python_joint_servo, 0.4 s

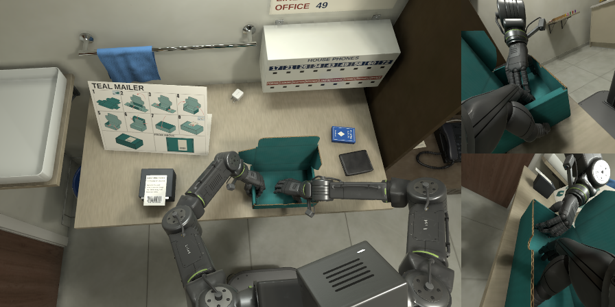R joints 66 35 -111 98 43 -28 29, 438 -51 819, -2 -4 -100, 51 86 -4, 81, tips 13 -10 103, 18 89 104, 3 82 107, -11 90 102, -23 87 86. L joints 49 24 -73 61 102 -70 -63, 455 73 824, -36 0 -93, 2 100 -1, 13, tips 14 -24 104, 19 -49 106, 3 -50 106, -14 -50 100, -26 -63 93. Torso joints 816. Base. Camera 110 182 2052, 39 -2 -92, -7 -100 -1
right.servo_j([1.149, 0.612, -1.940, 1.715, 0.742, -0.492, 0.514])
right.gripper.move(0.081)
right.move_thumb(0.013, -0.010, 0.103)
right.move_index(0.018, 0.089, 0.104)
right.move_middle(0.003, 0.082, 0.107)
right.move_ring(-0.011, 0.090, 0.102)
right.move_little(-0.023, 0.087, 0.086)
left.servo_j([0.858, 0.423, -1.268, 1.068, 1.788, -1.219, -1.103])
left.gripper.move(0.013)
left.move_thumb(0.014, -0.024, 0.104)
left.move_index(0.019, -0.049, 0.106)
left.move_middle(0.003, -0.050, 0.106)
left.move_ring(-0.014, -0.050, 0.100)
left.move_little(-0.026, -0.063, 0.093)
torso.move(0.816)
base.move(0.000, 0.000, 0.000)

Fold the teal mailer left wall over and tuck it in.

right.servo_j([1.154, 0.605, -1.948, 1.703, 0.744, -0.485, 0.516])
right.move_index(0.017, 0.089, 0.104)
right.move_middle(0.003, 0.092, 0.105)
right.move_little(-0.024, 0.088, 0.086)
left.servo_j([0.861, 0.418, -1.267, 1.057, 1.787, -1.220, -1.106])
left.gripper.move(0.000)
left.move_thumb(0.014, -0.035, 0.102)
left.move_index(0.018, -0.044, 0.105)
left.move_middle(0.004, -0.046, 0.104)
left.move_ring(-0.013, -0.047, 0.099)
left.move_little(-0.025, -0.064, 0.093)
